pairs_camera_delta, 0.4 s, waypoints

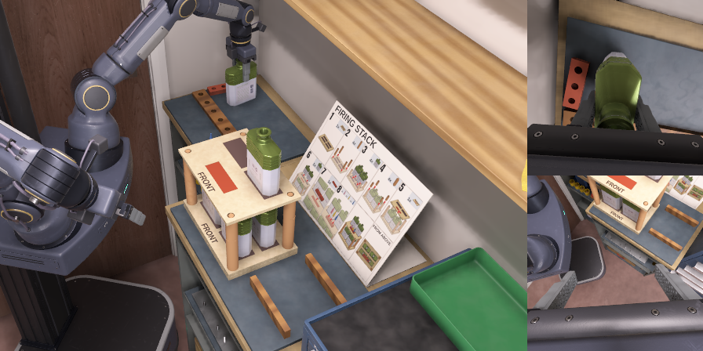R -285 64 1204, 20 29 94, 93 26 -28, 110. L -74 -339 2134, -1 74 67, 58 55 -60, 46. Base. Camera 1300, 1 -74 -67

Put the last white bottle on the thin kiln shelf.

R: position x=+0 y=+0 z=+0 rotation rx=+0.0 ry=+0.1 rz=+0.1 | L: position x=-2 y=-19 z=-25 rotation rx=-0.1 ry=-0.8 rz=-0.6 grip=-6 | base forward=+0 left=+0 turn_left=+0.0
